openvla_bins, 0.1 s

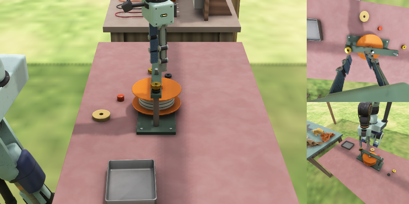R 14 -120 1392, 2 86 52, -35 -48 81, 50. Base. Camera 805, -1 -86 -50

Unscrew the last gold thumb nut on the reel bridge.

127 135 122 128 137 132 93 128 128 128
